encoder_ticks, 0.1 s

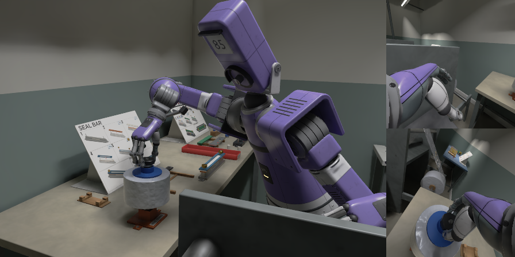R joints 141 64 -98 140 76 -65 51, 411 -127 209, -1 0 -100, 87 50 -1, 41, tips 14 19 124, 24 75 125, 7 75 125, -10 40 59. L joints -4 21 95 129 112 -96 8, 199 403 214, 37 -59 -72, -93 -28 -24, 81, tips 15 1 124, 24 -95 126, 6 -95 125, -10 -40 66. Torso joints 384. Base. Camera 646 804 533, -38 -90 -22, -92 38 2
3647,2781,929,3640,2911,1308,2631,41,14,19,124,24,75,125,7,75,125,-10,40,59,1998,2284,3124,3516,3323,958,2137,81,15,1,124,24,-95,126,6,-95,125,-10,-40,66,384,0,0,2048

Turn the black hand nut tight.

3663,2675,928,3677,2828,1103,3040,26,17,38,120,23,64,123,6,65,123,-10,41,58,1998,2283,3124,3516,3323,958,2136,81,15,1,124,24,-95,126,6,-95,125,-10,-40,66,384,0,0,2048
